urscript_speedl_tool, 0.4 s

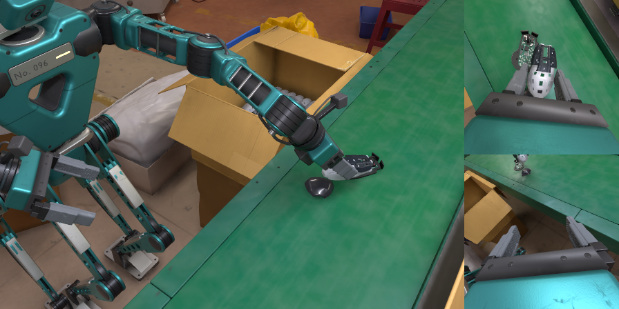R -254 543 509, 83 54 16, 15 6 -99, 94. L 233 609 660, 65 73 19, 29 -1 -96, 54. Camera 1434, 0 66 75, 100 0 0

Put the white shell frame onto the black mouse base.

speedl(in_tool([0.000, 0.000, 0.000, 0.00, 0.00, 0.00]), a=5) # right
rq_move(0) # right
speedl(in_tool([0.019, -0.023, 0.020, 0.00, 0.00, 0.00]), a=5) # left
rq_move(134) # left
